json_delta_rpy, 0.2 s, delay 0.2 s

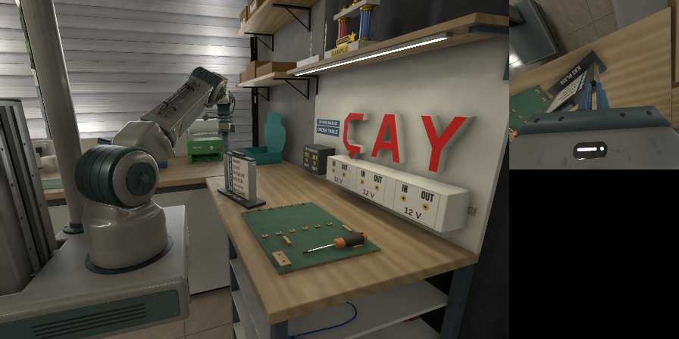R 361 608 1090, 0 -1 -100, 25 97 -1, 8. Base. Camera 193 -513 1285, 25 93 -25, 96 -27 -2

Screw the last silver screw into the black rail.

{"arm": {"position": {"x": 0.0, "y": 0.2, "z": -0.3}, "rotation": {"roll": -0.2, "pitch": -0.4, "yaw": -23.6}, "grip": 0.00}}
